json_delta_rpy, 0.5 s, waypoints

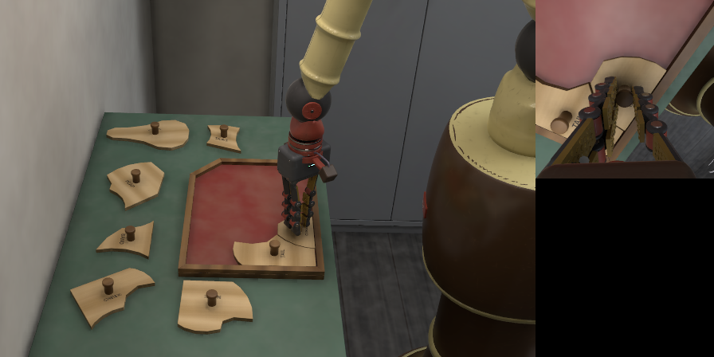R 457 100 50, 0 0 -100, -77 -64 0, 17. Base. Camera 421 1281 1017, 7 -80 -59, -99 -11 4

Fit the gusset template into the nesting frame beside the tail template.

{"arm": {"position": {"x": -0.4, "y": -0.3, "z": -1.7}, "rotation": {"roll": -0.1, "pitch": 0.2, "yaw": 0.0}, "grip": 0.45}, "base": {"forward": 0.1, "left": -0.2, "turn_left": 0.0}}
